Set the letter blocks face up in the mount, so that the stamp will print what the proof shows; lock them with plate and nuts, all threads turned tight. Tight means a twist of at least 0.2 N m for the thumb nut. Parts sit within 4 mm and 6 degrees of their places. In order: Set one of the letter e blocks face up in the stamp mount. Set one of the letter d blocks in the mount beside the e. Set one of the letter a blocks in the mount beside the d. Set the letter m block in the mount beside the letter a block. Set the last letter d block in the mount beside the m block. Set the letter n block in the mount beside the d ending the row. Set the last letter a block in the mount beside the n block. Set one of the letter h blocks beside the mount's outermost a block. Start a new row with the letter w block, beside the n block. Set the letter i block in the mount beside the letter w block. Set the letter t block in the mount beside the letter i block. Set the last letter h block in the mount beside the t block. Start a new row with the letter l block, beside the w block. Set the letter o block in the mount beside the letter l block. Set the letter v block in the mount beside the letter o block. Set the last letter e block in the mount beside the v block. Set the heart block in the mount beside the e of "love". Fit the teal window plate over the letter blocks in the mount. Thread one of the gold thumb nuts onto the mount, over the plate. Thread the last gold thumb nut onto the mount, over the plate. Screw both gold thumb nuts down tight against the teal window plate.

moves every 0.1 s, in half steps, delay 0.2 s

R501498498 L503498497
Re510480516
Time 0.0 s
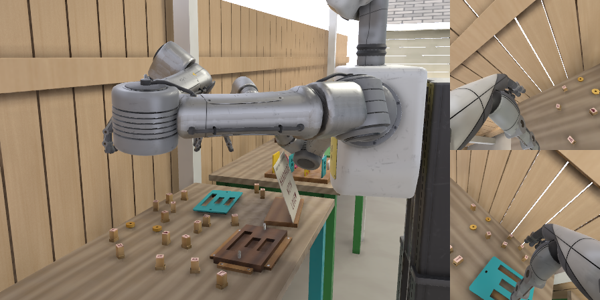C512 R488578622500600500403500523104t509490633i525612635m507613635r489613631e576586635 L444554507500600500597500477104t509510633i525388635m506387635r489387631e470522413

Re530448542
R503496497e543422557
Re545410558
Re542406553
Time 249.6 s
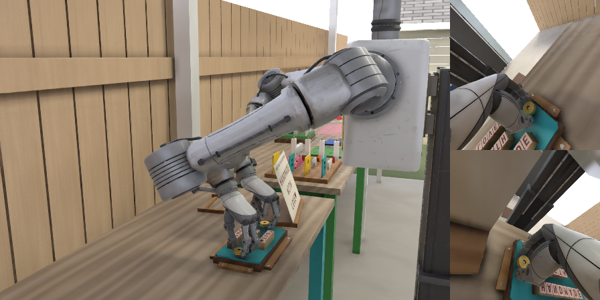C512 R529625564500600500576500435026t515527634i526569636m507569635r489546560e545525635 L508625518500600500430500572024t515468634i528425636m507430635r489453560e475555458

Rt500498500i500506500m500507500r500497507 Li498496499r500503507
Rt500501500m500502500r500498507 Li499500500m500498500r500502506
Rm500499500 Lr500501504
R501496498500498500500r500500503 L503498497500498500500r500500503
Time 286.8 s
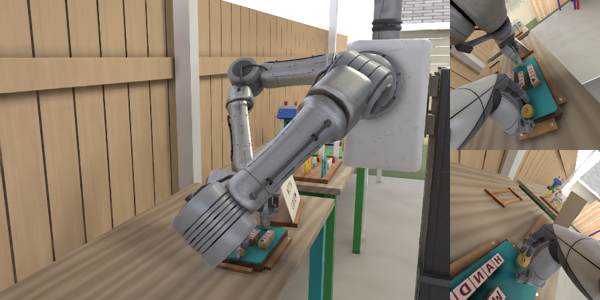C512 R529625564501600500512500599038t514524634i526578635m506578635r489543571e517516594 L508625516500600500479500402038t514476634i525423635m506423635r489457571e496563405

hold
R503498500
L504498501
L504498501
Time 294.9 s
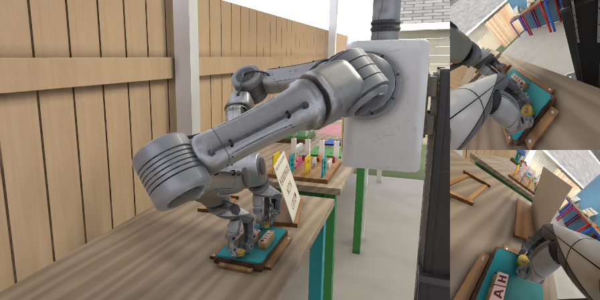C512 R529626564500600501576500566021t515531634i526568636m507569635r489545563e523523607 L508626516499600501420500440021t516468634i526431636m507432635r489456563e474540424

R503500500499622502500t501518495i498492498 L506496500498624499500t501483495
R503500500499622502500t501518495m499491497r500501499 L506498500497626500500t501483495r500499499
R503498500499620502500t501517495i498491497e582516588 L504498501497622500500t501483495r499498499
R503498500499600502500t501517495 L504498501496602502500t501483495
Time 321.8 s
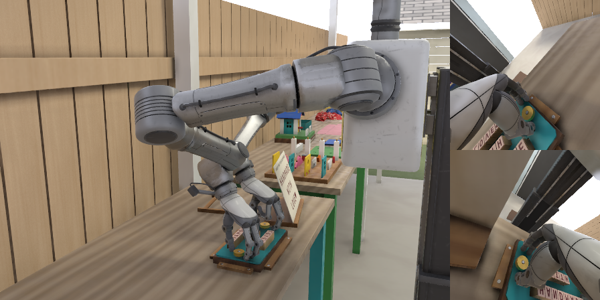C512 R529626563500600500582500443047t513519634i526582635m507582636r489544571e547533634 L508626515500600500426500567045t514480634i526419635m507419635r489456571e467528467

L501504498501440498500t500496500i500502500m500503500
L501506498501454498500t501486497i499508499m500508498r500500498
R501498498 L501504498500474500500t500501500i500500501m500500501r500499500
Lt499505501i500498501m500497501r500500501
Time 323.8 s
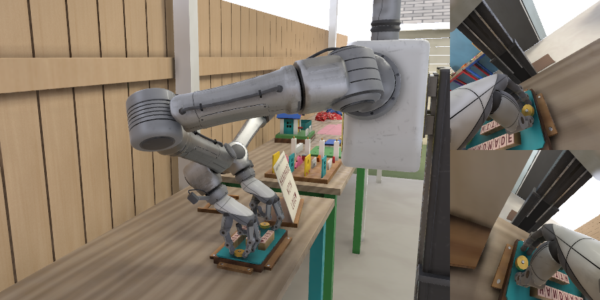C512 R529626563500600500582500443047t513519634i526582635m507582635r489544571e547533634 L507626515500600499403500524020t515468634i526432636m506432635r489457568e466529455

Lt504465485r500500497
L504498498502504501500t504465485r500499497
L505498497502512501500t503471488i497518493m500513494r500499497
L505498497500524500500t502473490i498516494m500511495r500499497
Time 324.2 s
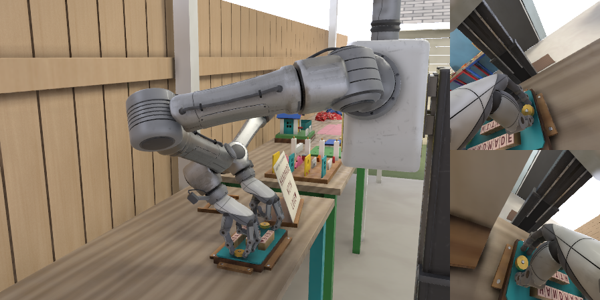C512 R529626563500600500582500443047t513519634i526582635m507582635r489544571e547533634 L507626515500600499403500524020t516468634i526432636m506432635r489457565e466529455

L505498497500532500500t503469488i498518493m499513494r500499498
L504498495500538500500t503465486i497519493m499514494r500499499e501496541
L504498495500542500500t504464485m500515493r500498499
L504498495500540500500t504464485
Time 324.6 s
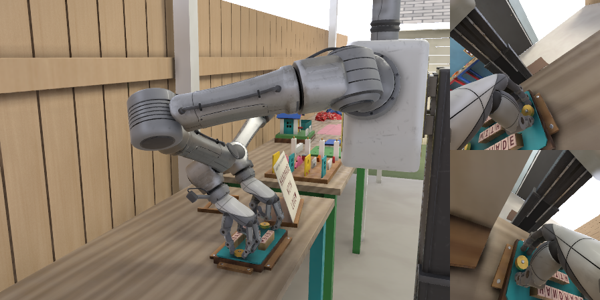C512 R529626563500600500582500443047t513519634i526582635m507582635r489544571e547533634 L508626515500600500407500538020t515469634i526433636m506432635r489455561e466529458

L505498497500538500500t503464485
L504498495499532502500t503464485
L504498495499524502500t504463485m499513494
Lt503464485
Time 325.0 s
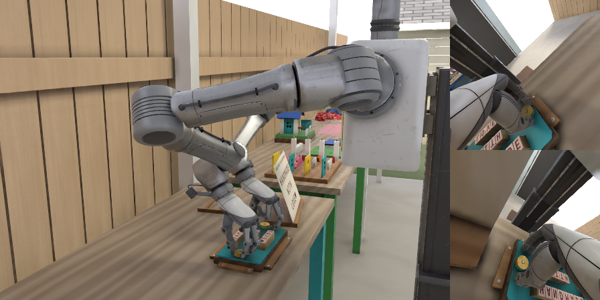C512 R529626563500600500582500443047t513519634i526582635m507582635r489544571e547533634 L508626515500600501423500563020t515469634i526433636m507434634r489453560e467528466

L500498494500506500500t503464485i497520492
Lt503464485m500511495
Lt503464485
Lt503464485
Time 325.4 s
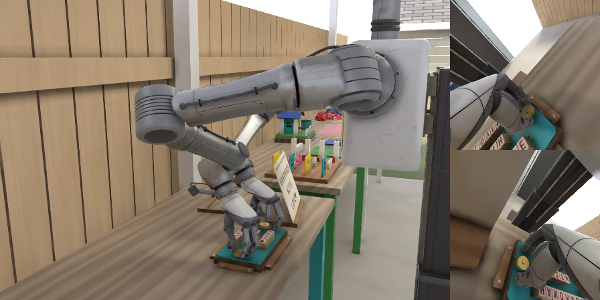C512 R529626563500600500582500443047t513519634i526582635m507582635r489544571e547533634 L508626515500600500428500569019t515469634i526433636m506435634r489453560e467528468

L502498494t503464485
L505498494500504500500t503464485
L505498494500512500500t503464485
L507498492498520499500t503463484m500510495
L507498492497524500500t503463484
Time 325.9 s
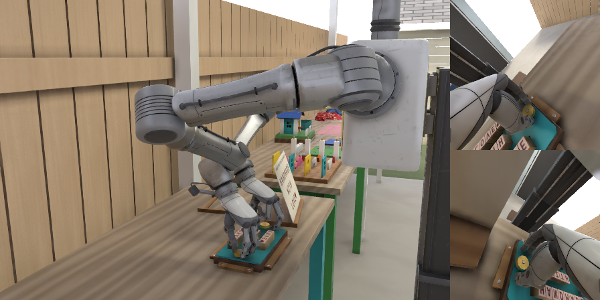C512 R529626563500600500582500443047t513519634i526582635m507582635r489544571e547533634 L508626515500600501430499572019t515469634i526433636m506436634r489453560e467528469

L505498491499524502500t503464485m500508496
L504498493500520500500t503464485
L502498491500512500500t503464485
L502498491500506500500t503463484i497521492
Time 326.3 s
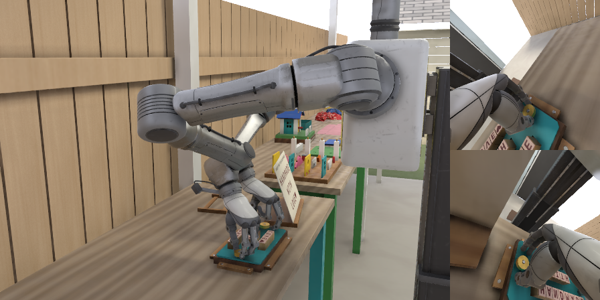C512 R529626563500600500582500443047t513519634i526582635m507582635r489544571e547533634 L508626515500600500441500581018t515469634i526433636m507437633r489453560e467528472

Lt503463485
Lt503464485
Lt503463485m499506497
Lt502468488i497518494
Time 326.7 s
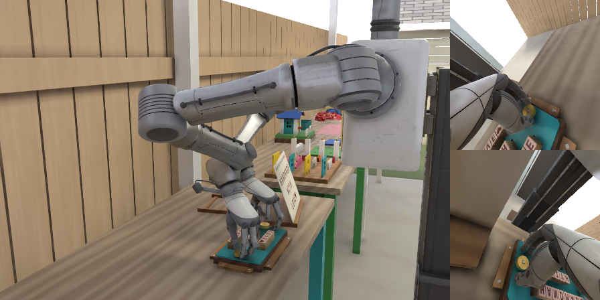C512 R529626563500600500582500443047t513519634i526582635m507582635r489544571e547533634 L508626515500600501443499582018t515469634i526433636m506437633r489453560e467528473

R500498500 Lt501486496i499508498m500502499
R499498502 Lt500501500i500500499m501500500
R499486502 L500498494i500499500m501499500
R500470500 L495498496
R501436498 L496488499t500499499i500499500m500498500
R500404500 L497472497t500500499i500498500m500498500e498478506
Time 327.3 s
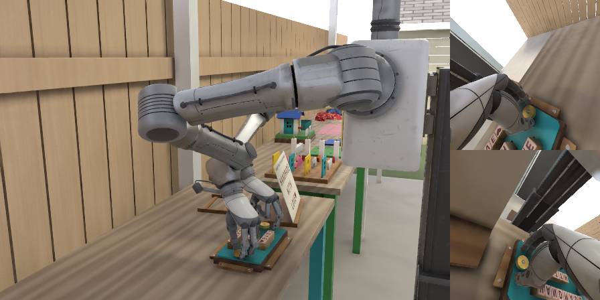C512 R529623564500600500582500443047t513519634i526582635m507582635r489544571e547531635 L508626515500600500443500582023t515473634i527431636m507435634r489453560e467528473

R488398505 L498436499t499503500i500494500m500494500r500501502e491448498
R472414513 L500404497t499506500i499491500m500489501r500502506
R451446526 L498404490500488500500t499507500i499490499m500487501r500503507
R431476536 L495428482498472499500i499494500r500502507
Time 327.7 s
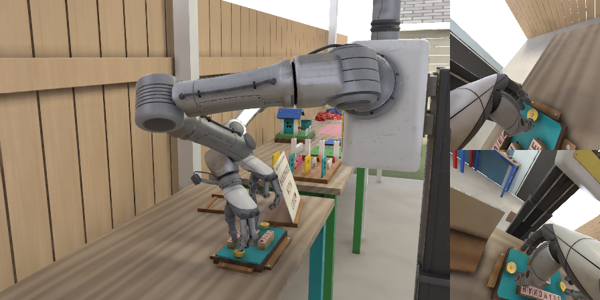C512 R527607565499600500582501443047t513519634i526583635m507582635r489544571e548522638 L507617515500600501444499583029t515474634i526427636m507430634r489454561e466523472

R424494537 L488460468498448499500i500497500r500501505
R428498533 L482484457498428499500e497484401
R450500523e482498484 L478498446498416499500r500500502e501490381
R474500512 L478500446500414500500e510490373
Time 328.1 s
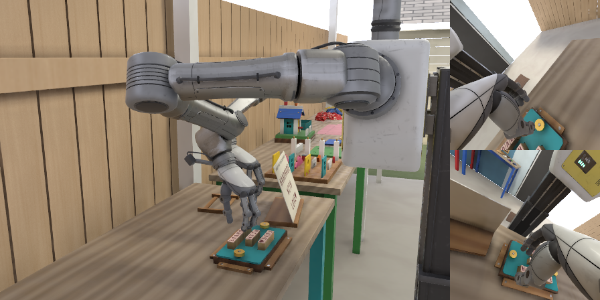C512 R513602572500600499582500443047t513519634i526583635m507582635r489544571e546518637 L506604511500600500424500565044t514480634i526419636m507419635r489457570e464512462

R492498503 L480498450500418500500e518490380
R499498502 L485498457500428500500e522488397
L490498472501450498500
L495498485501472498500
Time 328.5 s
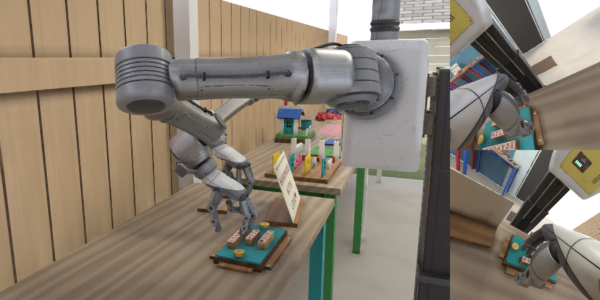C512 R508602574500600500582500443047t513519634i526583635m507582635r489544571e544518635 L501604499500600500400500506045t514480634i526419636m507419635r489457571e467508432

L498500493500490500500
hold
hold
hold
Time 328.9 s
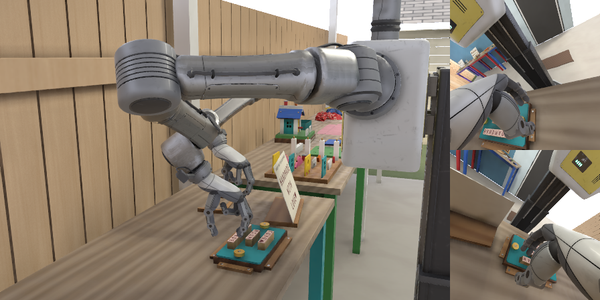C512 R508602575500600500582500443047t513519634i526583635m507582635r489544571e544518635 L499604497500600500400500493045t514480634i526419636m507419635r489457571e469508426

hold
hold
hold
hold
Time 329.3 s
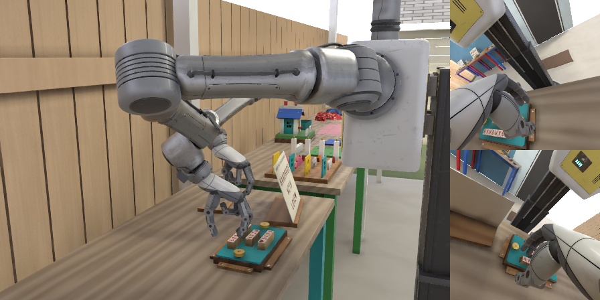C512 R508602575500600500582500443047t513519634i526583635m507582635r489544571e544518635 L500604497500600500400500493045t514480634i526419636m507419635r489457571e469508426

hold
hold
hold
hold
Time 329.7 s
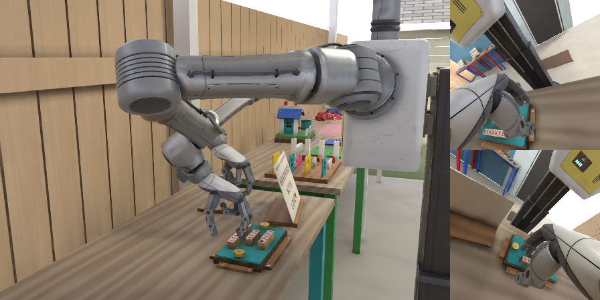C512 R508602575500600500582500443047t513519634i526583635m507582635r489544571e544518635 L499604497500600500400500493045t514480634i526419636m507419635r489457571e469508426

done
